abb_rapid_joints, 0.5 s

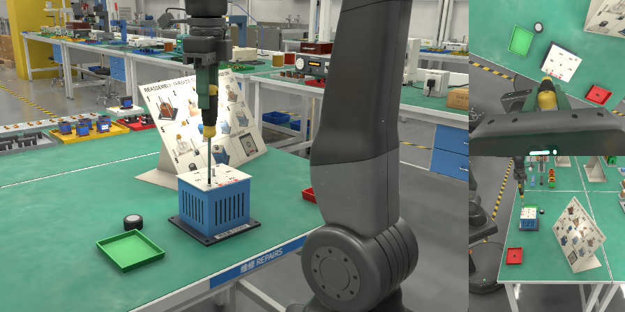R joints 30 9 83 0 88 -25, 354 -248 293, 0 0 -100, -9 -100 0, 31. Torso joints 347. Base. Camera 86 553 469, 25 -91 -32, -96 -26 1
MoveAbsJ [30.2,9.5,82.7,-0.1,88.0,-25.1], vmax, fine, tool0;
g_MoveTo 30.9;
Set_torso [347.4];
Set_base [0.0,0.0,0.0];

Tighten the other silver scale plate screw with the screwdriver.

MoveAbsJ [30.3,9.5,83.0,-0.1,87.4,43.8], vmax, fine, tool0;
g_MoveTo 21.4;
Set_base [0.1,-0.1,0.0];
